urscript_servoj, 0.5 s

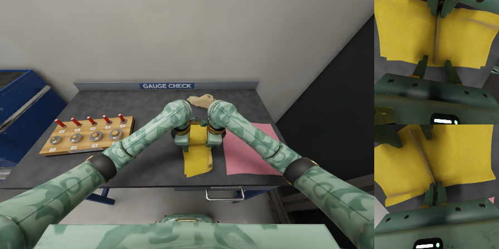R joints 45 22 -51 105 95 -134 21, 436 -100 834, 1 7 -100, 100 -7 1, 6. L joints 47 8 -54 97 93 -135 19, 426 3 843, -1 -13 -99, -100 7 0, 42. Torso joints 314. Base. Head 0 52. Camera 150 0 1343, 62 0 -79, 0 -100 0
servoj([0.7839, 0.3785, -0.8826, 1.8241, 1.6641, -2.3416, 0.3635]) # right
rq_move(240) # right
servoj([0.8198, 0.1381, -0.9390, 1.6986, 1.6199, -2.3584, 0.3301]) # left
rq_move(158) # left
set_torso([0.314])
set_base([0.000, 0.000, 0.0000])
set_head([-0.0010, 0.9060])

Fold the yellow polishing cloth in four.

servoj([0.7778, 0.3774, -0.8812, 1.8196, 1.6572, -2.3369, 0.3559]) # right
rq_move(242) # right
servoj([0.6834, 0.1851, -0.7839, 1.7625, 1.5247, -2.1800, 0.1123]) # left
set_base([0.000, 0.000, 0.0003])
